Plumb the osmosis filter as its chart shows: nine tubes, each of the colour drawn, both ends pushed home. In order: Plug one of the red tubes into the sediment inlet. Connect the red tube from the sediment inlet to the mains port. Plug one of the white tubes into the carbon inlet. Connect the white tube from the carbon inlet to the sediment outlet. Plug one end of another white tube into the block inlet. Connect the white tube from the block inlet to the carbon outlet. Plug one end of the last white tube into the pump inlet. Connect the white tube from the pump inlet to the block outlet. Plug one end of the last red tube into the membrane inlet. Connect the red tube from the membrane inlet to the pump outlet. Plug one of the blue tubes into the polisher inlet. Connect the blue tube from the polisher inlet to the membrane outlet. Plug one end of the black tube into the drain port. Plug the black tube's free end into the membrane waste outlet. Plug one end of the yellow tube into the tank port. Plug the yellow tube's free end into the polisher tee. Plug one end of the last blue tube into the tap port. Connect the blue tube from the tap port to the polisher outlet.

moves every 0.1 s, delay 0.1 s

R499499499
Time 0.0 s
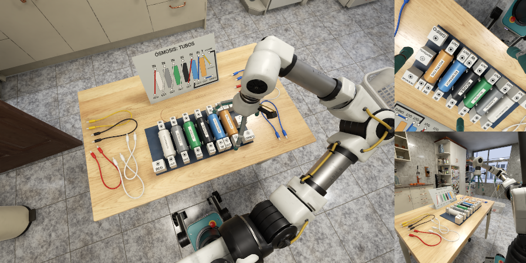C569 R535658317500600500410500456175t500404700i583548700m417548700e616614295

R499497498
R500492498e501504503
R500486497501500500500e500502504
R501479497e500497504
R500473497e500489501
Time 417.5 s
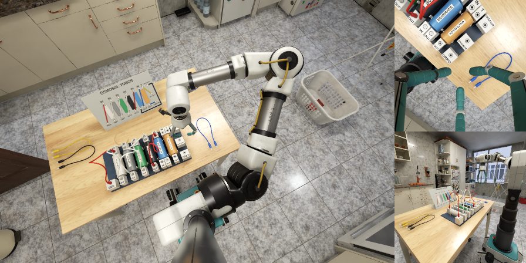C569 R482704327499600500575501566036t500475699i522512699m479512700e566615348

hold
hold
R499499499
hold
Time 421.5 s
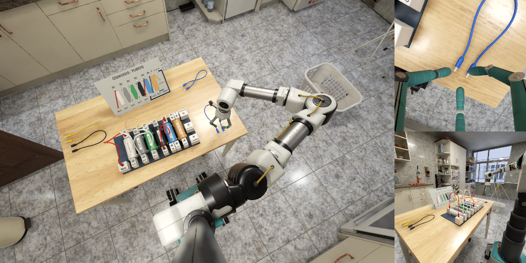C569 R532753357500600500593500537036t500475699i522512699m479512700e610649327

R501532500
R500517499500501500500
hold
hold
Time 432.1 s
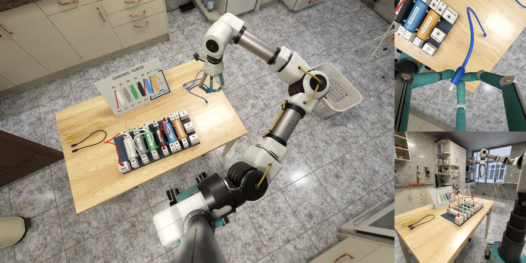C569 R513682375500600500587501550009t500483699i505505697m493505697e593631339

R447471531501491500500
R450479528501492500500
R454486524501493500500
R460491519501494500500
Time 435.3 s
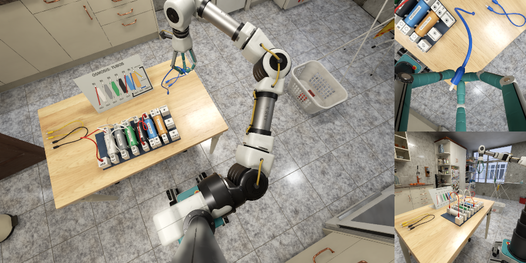C569 R484671392500600500577500563009t500483699i505505697m493506697e560621352

hold
hold
hold
hold
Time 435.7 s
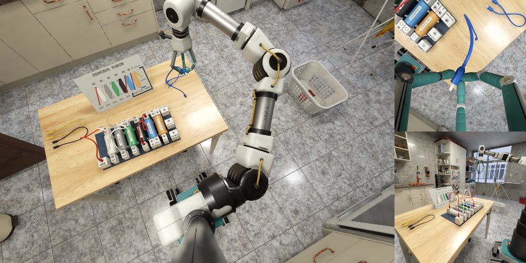C569 R483671392500600500577500563009t500483699i505505697m493506697e560621352

hold
R485499501500498500500
R470499503500496500500
R456500504500494500500
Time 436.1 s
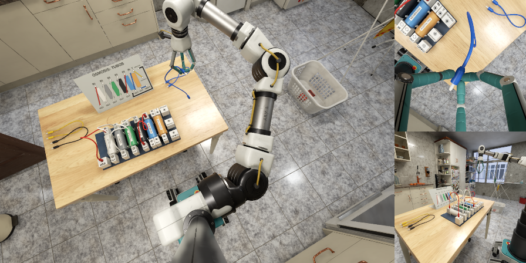C569 R481671393500600500577500564009t500483699i505505697m493506697e558621352

R450501504501494500500
R445502502501493500500
R439503500501492500500
R432504498501490500500
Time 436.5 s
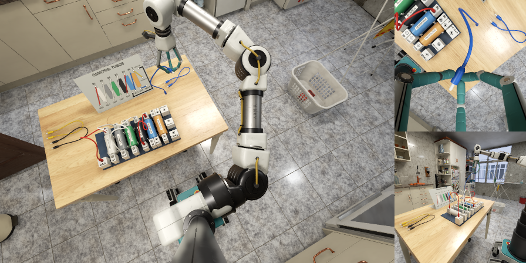C569 R465672394500600500572500570009t500483699i505505697m493506697e544620354

R427507496500489500500
R429510494501489500500
R435515492501490501500
R444521491501492501500
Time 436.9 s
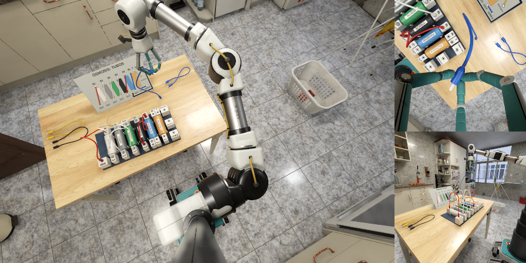C569 R442675394501600500563500578009t500483699i505505697m493506697e521621353

R452527491501493501500
R462533491501494500500
R470539492501495500500
R480545493
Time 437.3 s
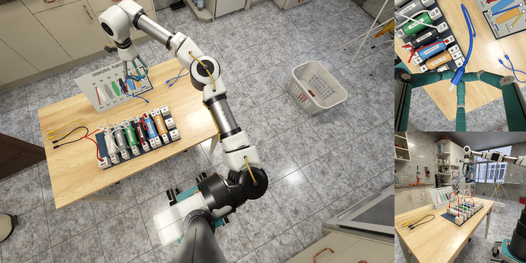C569 R427684392501600500556500583009t500483699i505505697m493506697e505626350

R488550495500498501500
R495555495
R500558496
R503560496
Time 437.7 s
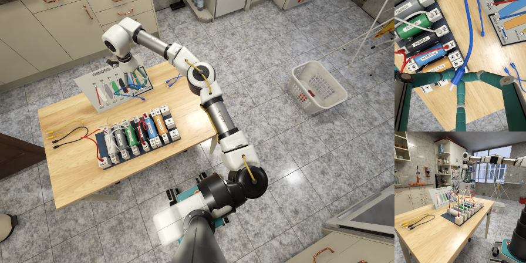C569 R423702390500600500554500584009t500483699i505505697m493506697e502634351

R504560496e508527507
R504560496501500501500
R504558495501499502500
R504555495502499504500
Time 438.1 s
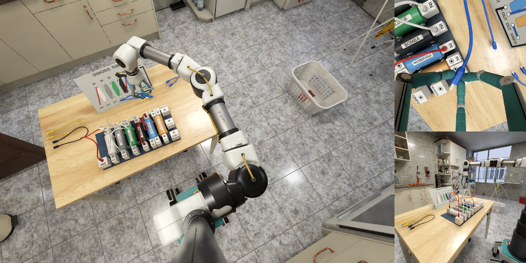C569 R424722390500600500554500584009t500483699i505505697m493506697e505644353

R505550495502498507500
R504544495504497510500
R504538494505496514500
R503531494507495517500
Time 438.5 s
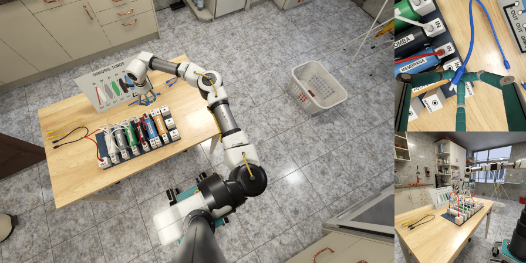C569 R425740389492600503551501586009t500483699i505505697m493506697e512652356

R503525493507495520500
R502518493509494523500
R502513493510493525500
R501510493512493527500
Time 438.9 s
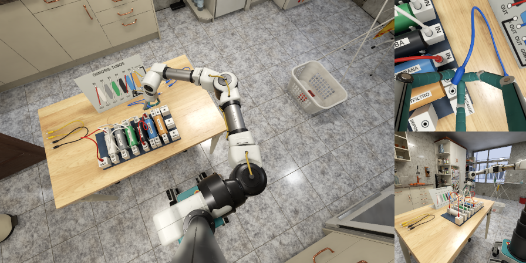C569 R424748388469594511545504589009t500483699i505505697m493506697e529658359

R501509493512493528500
R500509492512493527500
R500508493512494525500
R499507493511495522500
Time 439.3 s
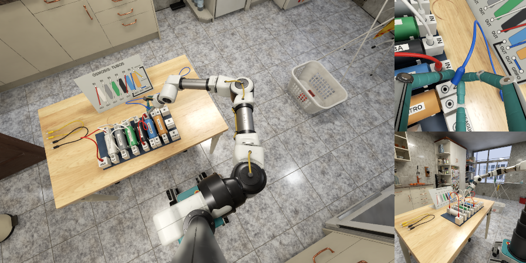C569 R422751387440578520536504593009t500483699i505505697m493506697e547666358

R499507494509496519500
R499507495508497516500
R499506496506497512500
R499505496505498509500
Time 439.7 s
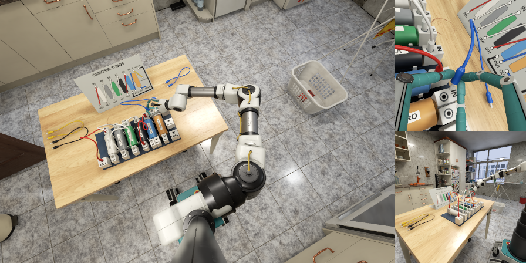C569 R420752386424561524532501595009t500483699i505505697m493506697e556674356

R499504497504499506500
R500503497502499504500
hold
hold
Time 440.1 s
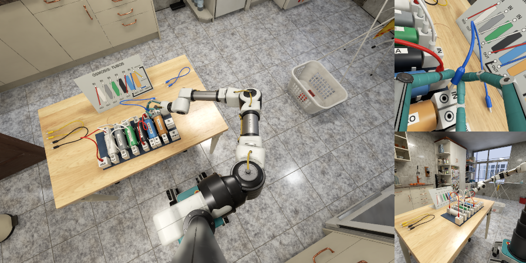C569 R420753385420555525530500595009t500483699i505505697m493506697e559679354

hold
R499499497
hold
hold
R501501494505500500500t500525490i497483495m506483494
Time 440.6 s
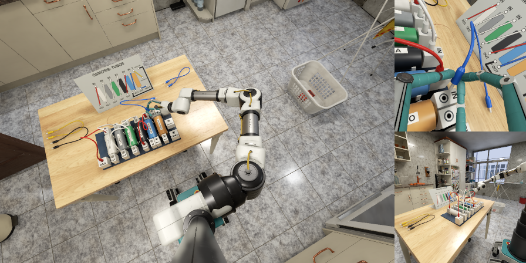C569 R420753386420554525530500596009t500483699i505505697m493506697e559679354

R503504491511500501500t500526489i496483495m507482494
R505506489516500502500t500527489i496482495m506482494
R507506491518500502500i497482496m505482495
R506506493519500502500
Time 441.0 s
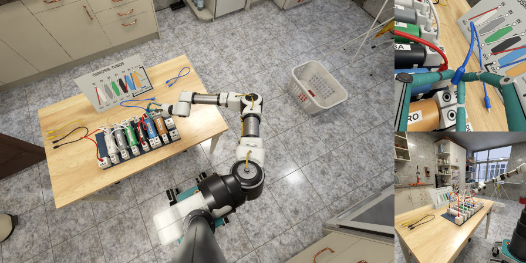C569 R421755384419551529529492595008t500484699i505505697m494505697e562687350

R505506493517500502500
R503507495512500501500e509530481
R501507498e504521487
R499507500e500514492
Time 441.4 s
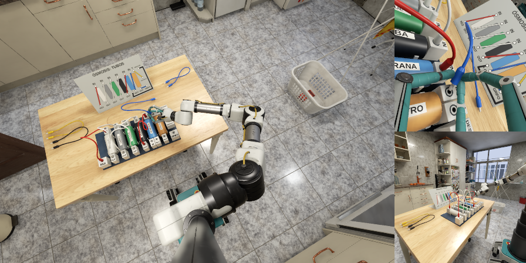C569 R422757382418543538529474592008t500483699i505505697m493505697e567700343

R498506500e499509494
hold
R499502499
hold
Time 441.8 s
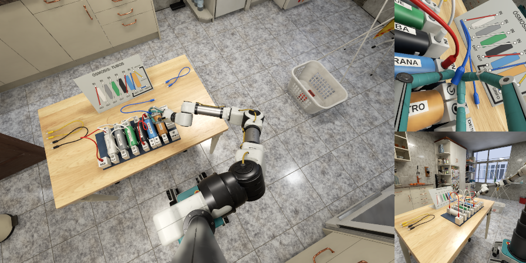C569 R422759383418542539529473592008t500484699i505505697m494505697e567704340

hold
hold
hold
hold
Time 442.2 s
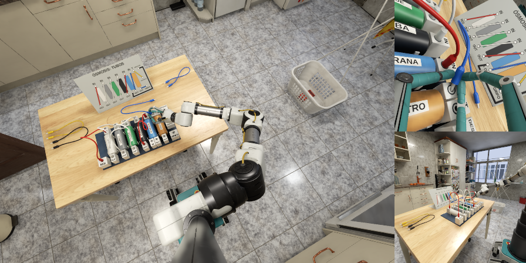C569 R422759383418543539529473592008t500484699i506505697m494505697e566704340

hold
R501500499497500500500i496482494m503482495
R503499499493501500500
R504498500490501500500
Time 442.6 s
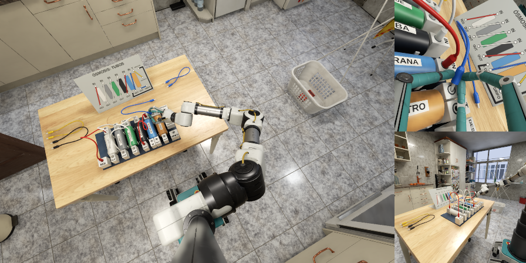C569 R422759383418543538529473592008t500484699i506505697m495506696e566704340

R505497501488501499500
R505497501489501498500
R505497501490501497500
R505497500
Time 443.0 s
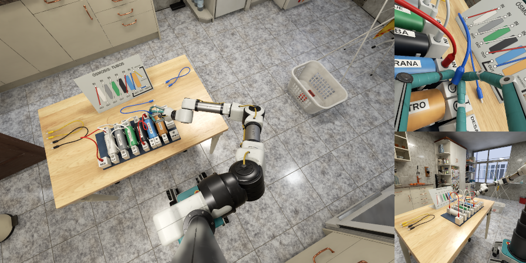C569 R423759383419548534530484594008t500483699i506504697m494505697e566697344

R504498499
hold
hold
hold
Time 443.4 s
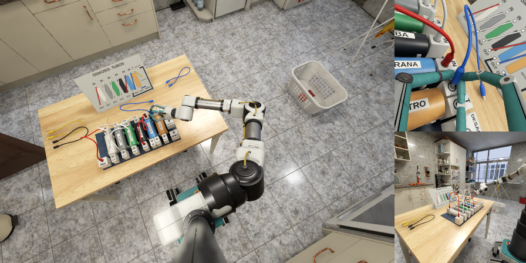C569 R424758383420551532530489595008t500483699i506504697m494505697e566694346

hold
R504499499497500499500
R505498500495500498500
R507499501493500497500
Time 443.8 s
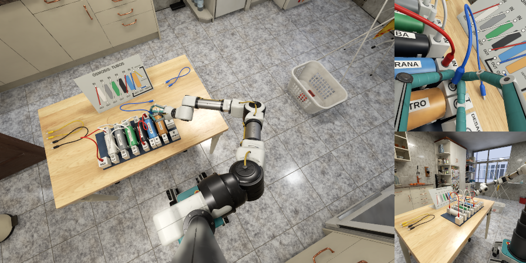C569 R425758383420551531530490595008t500483699i506504697m495505696e567693347

R507499501492500496500
R508499501492501496500
R507499501493501496500m502482496
Re498484507
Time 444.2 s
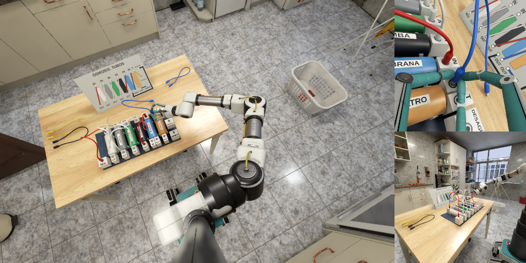C569 R426758384421556527530497595008t500483699i506505697m495505696e566686350

R503499499498500498500
hold
hold
Ri494481494m502484496
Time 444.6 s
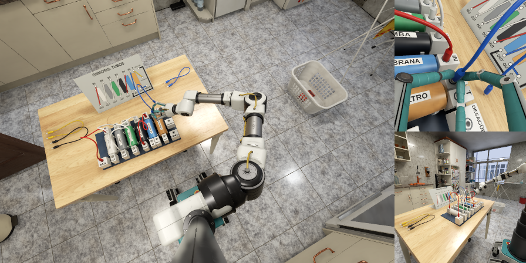C569 R428758384423559525531500595008t500484698i507505697m494504697e565682351

hold
Ri492480493m504487496
Rt500516495i482489490m516501494
Rt500517495i481488490m517501494
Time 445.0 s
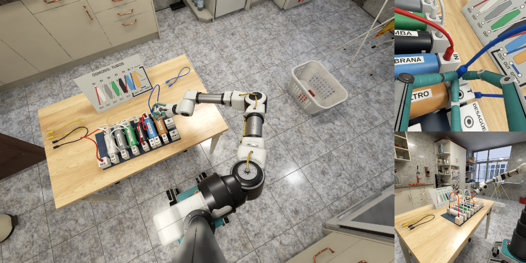C569 R428758383423559524530500595008t500489697i508506698m492494695e565682351

Rt500518494i480487489m517499493
Rt500514496i488489494m517495494
Rt500515495i487488493m519494493
Rt500494504i508500505m497507505
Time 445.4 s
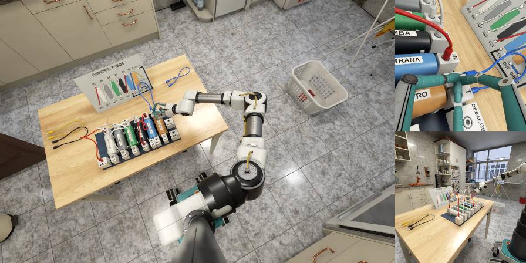C569 R428758384423559525531500595000t500495696i499504695m494499695e565682351

R499499498t500498503i506499505m500505504
Ri505498504m501504503
Rt500503501i498498501m504499501
Rt500505500i497497500m505498500
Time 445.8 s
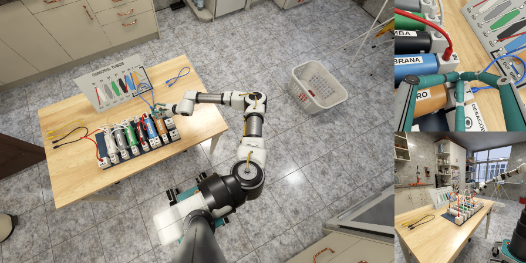C569 R428758384423559525530500595002t500492699i506504700m493504700e565682351

Rt500502500i497498499m503499499
R500498498t500506498i492495497m508496497
R501491497
R502485497
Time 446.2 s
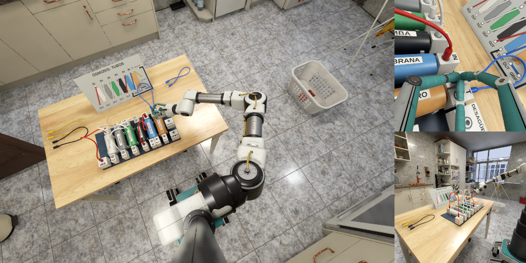C569 R428758384423559525530500595000t500494700i505503700m495503700e565682351

R502486497
hold
hold
hold
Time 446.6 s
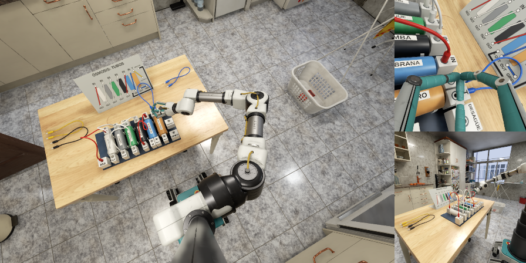C569 R428754383423559525531500595000t500494700i505503700m495503700e566680351

R501490498m507496497
R503481497499500499500t500503499i495497498m505497498
R506472497495501497500t500496499i503501499m498502499
R509468496490502494500t500488499i511506499m490506499
R511469495483503490500t500484500i515508500m486508500
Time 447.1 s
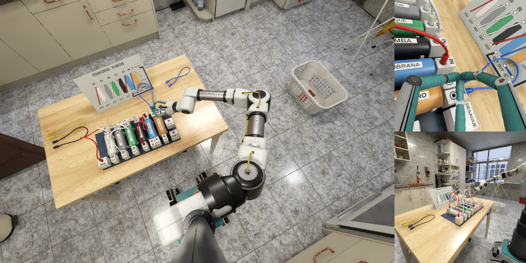C569 R430750383424560524531501595000t500493700i505503700m494503700e568678352

R513473495477504486500i512507500
R515479494472506481500
R516485494469507478500
R516489494470508478500
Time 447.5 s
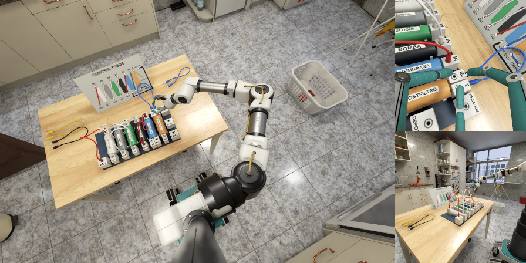C569 R435742382434574512537518591031t500478700i519511699m481511700e567669354

R515493494474508480500
R512495495481507484500
R509497496487505488500
R505497497493503492500e489494503
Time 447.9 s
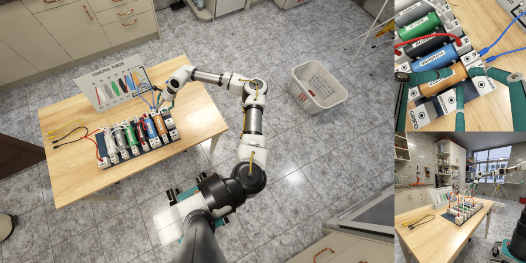C569 R441741378454588491551535579032t500478700i519511699m481511700e559665357

R502498498497501496500e493496502
R500499498
hold
hold
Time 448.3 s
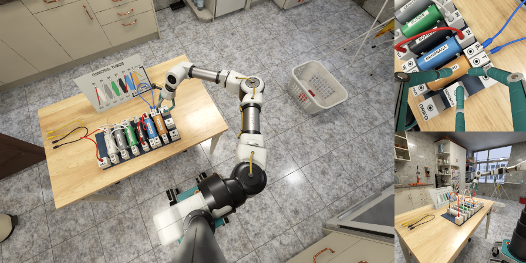C569 R443740378459590486555537575032t500478700i519511699m481511700e556663357

hold
B501500500
B509500504
B522501510
B538503516
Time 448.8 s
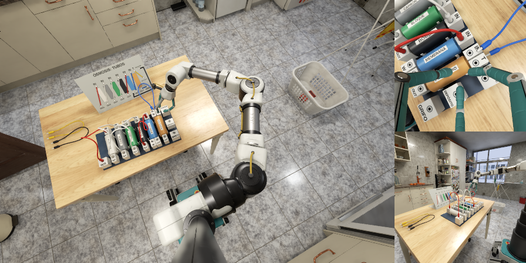C569 R443740379459590487555536575032t500478700i519511699m481511700e556663358

B550504521
B556504524
B556504525
B552503523
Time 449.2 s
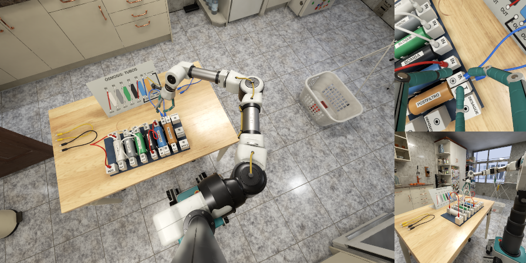C569 R443741378459590486555537575032t500478700i519511699m481511700e558663354

B542502518
B527501512
hold
hold
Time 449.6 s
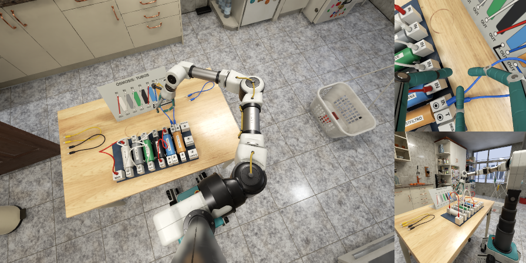C569 R444741377459590486555537575032t500478700i519511699m481511700e557663355

hold
hold
hold
hold
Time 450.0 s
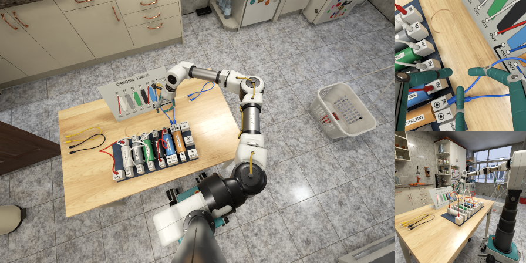C569 R443741378459590486555536575032t500478700i519511699m481511700e556663357

hold
hold
R500499499499500499500
R503499498495502494500
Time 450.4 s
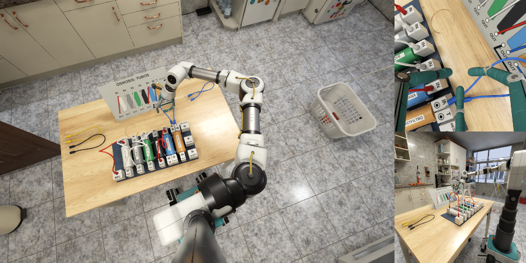C569 R443741378459590486555537575032t500478700i519511699m481511700e556663357

R506499496490505488500
R510499495485508481500
R513501494482510476500
R516506494481511471500
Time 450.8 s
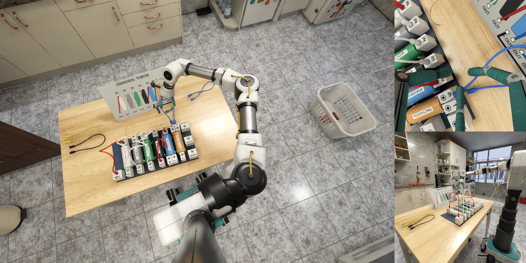C569 R447741376474593475567536565032t500478700i519511699m481511700e547661359

R516510495482511469500
R514514495484510470500
R511517496487509474500
R508517496491507480500
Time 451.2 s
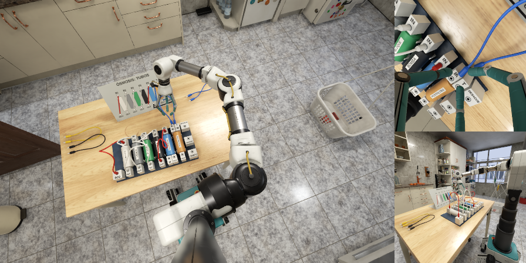C569 R454745374499591459583524551032t500478700i519511699m481511700e533662359

R505515497495504486500
R503509498498502492500
hold
hold
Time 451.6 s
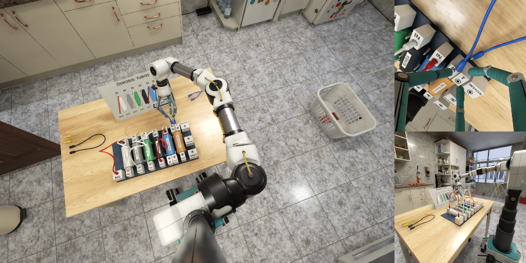C569 R457749373511587453588514545032t500478700i519511699m481511700e521666357

R501500499500500500500
hold
R500499498
R500502497499500499500
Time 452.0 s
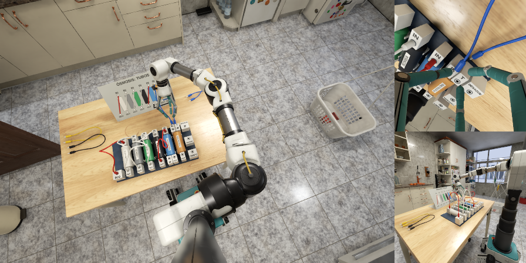C569 R457750373511587452588514545032t500478700i519511699m481511700e520666357

R500509496497501498500
R500517495495502496500
R500523494493502495500
R500525492493502495500
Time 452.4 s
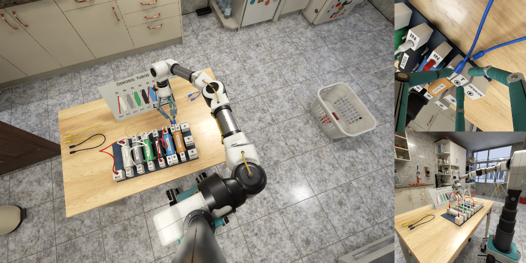C569 R457753372512585449589513543032t500478700i519511699m481511700e518668356

R501523489495501496500
R502519488
R503515489
R503511491
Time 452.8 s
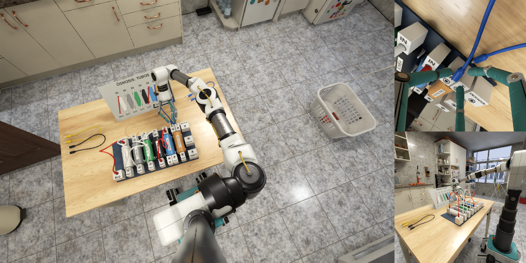C569 R458761369515581444590512542032t500478700i519511699m481511700e511675353

R502507493
R501504495
hold
hold
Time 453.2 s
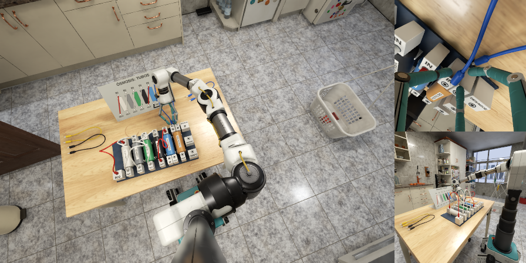C569 R458764367515581444590512542032t500478700i519511699m481511700e513677353

Rt500503500i498499500m503499500
Rt500505500i496498500m505498500
Rt500505500
Rt500505500i496498500m504497500
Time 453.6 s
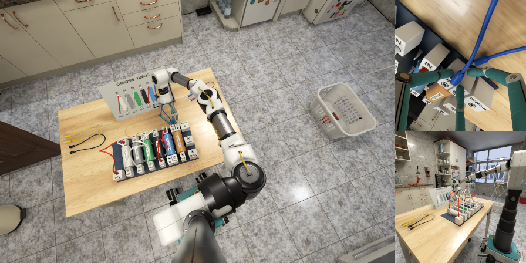C569 R458764367515581444590512542025t500481700i517510699m484510699e513677353

Rt500505500i496498500m504497500
Rt500505500i496498500m504497500
Rt500500499i496498500m500500499
Rt500504498i497498498m504497498
